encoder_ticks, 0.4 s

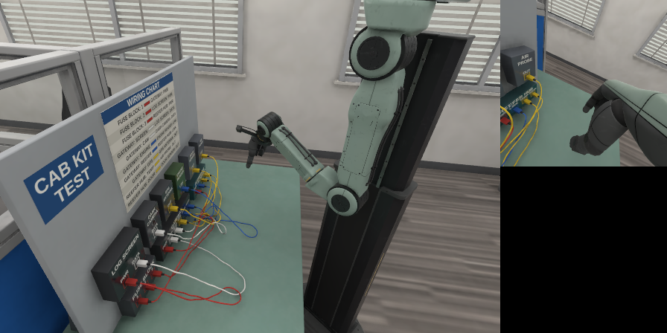R joints 83 -8 127 -23 -87 56, 74 -435 237, 17 -19 -97, -76 -65 0, 38, tips 19 17 149, 19 96 150, 7 53 89, -13 48 79. Torso joints 832. Base. Camera 741 291 816, -58 -62 -53, -75 66 4
2992,1961,3498,1787,1056,2684,38,19,17,149,19,96,150,7,53,89,-13,48,79,832,0,0,2048

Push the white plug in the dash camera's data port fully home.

done
